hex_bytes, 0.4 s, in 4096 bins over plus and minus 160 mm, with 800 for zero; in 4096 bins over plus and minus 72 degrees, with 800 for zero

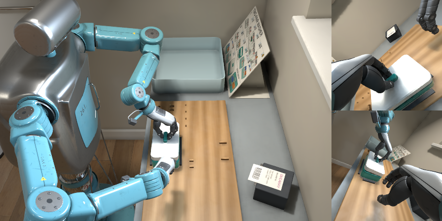R -50 937 681, 1 97 25, 46 -22 86, 33, tips 15 23 125, 24 71 125, 6 71 125. L -48 950 882, 1 100 -1, -100 1 3, 10, tips 14 -33 124, 22 -57 126, 6 -58 125. Base. Camera 1067, -3 68 73, 100 5 0

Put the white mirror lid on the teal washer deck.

800800800800800800A688008008008008008008008008007F17F48958048147F2FFF800800800800800800800800800800800800
